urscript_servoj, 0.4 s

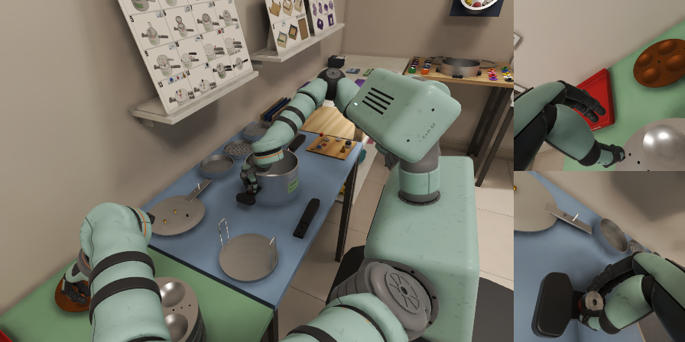R joints 124 53 -104 114 -136 97 -89, 529 -124 111, -1 1 -100, 85 -53 -1, 20, tips 12 20 104, 20 51 105, 6 53 105. L joints 133 98 -110 110 -126 84 -139, 539 388 216, 0 0 -100, -91 -42 0, 44, tips 12 -11 105, 17 -67 105, 3 -68 105. Torso joints 166. Base. Camera 115 512 685, 43 -71 -56, -87 -49 -5
servoj([2.1636, 0.9290, -1.8204, 1.9942, -2.3652, 1.6996, -1.5599]) # right
rq_move(193) # right
set_thumb([0.012, 0.020, 0.104]) # right
set_index([0.020, 0.051, 0.105]) # right
set_middle([0.006, 0.053, 0.105]) # right
servoj([2.3252, 1.7033, -1.9214, 1.9268, -2.1932, 1.4618, -2.4177]) # left
rq_move(116) # left
set_thumb([0.012, -0.011, 0.105]) # left
set_index([0.017, -0.067, 0.105]) # left
set_middle([0.003, -0.068, 0.105]) # left
set_torso([0.166])
set_base([0.000, 0.000, 0.0000])

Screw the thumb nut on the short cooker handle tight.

servoj([2.1720, 0.6931, -1.8503, 1.6197, -2.1555, 2.1470, -1.2115]) # right
rq_move(243) # right
set_thumb([0.015, 0.031, 0.102]) # right
set_index([0.019, 0.046, 0.103]) # right
set_middle([0.005, 0.047, 0.103]) # right
servoj([2.3260, 1.7038, -1.9210, 1.9280, -2.1931, 1.4626, -2.4177]) # left
set_base([0.000, 0.000, -0.0002])
